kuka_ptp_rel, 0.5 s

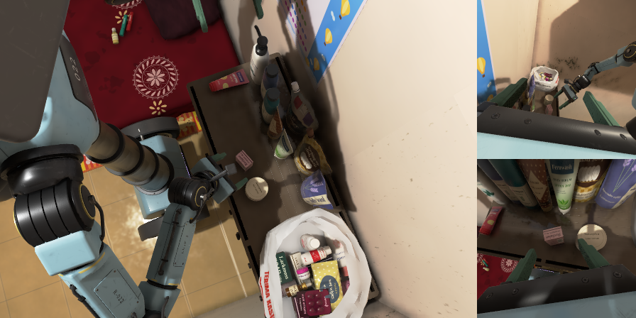R joints -5 54 -38 134 11 -60 -138, 327 -210 110, 57 21 -79, 34 -94 0, 82. L joints 32 17 -13 105 -80 84 -44, 425 46 403, -8 -98 -16, -100 7 4, 110. Torso joints 559. Camera 291 -363 1116, 6 17 -98, 94 -34 0

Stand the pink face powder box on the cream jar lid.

R: PTP_REL {A1 1.39, A2 -1.82, A3 -1.33, A4 -1.92, A5 -0.18, A6 0.24, A7 -1.16}
L: PTP_REL {A1 0.03, A2 0.00, A3 0.01, A4 -0.11, A5 0.03, A6 0.02, A7 -0.06}
